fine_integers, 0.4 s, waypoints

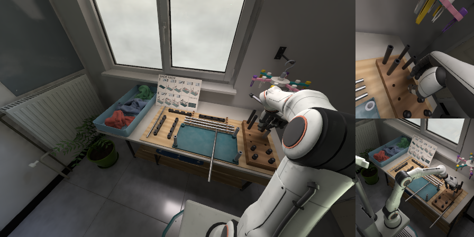R 683 -195 174, -1 1 -100, 57 -82 -1, 28, tips 21 42 177, 34 91 178, 9 91 178, -14 57 94, -30 55 84. Base. Camera 21 180 731, 70 22 -68, 29 -96 0
68272,-19475,17373,-29883,-9424,138,2810,2138,4176,17652,3384,9146,17777,859,9086,17773,-1421,5728,9405,-3009,5526,8432,0,0,0

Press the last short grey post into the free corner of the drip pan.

70303,-25022,15694,-29774,-10115,40,2859,2150,4184,17653,3319,9204,17782,833,9057,17777,-1425,5724,9321,-2980,5520,8396,6,-2,4
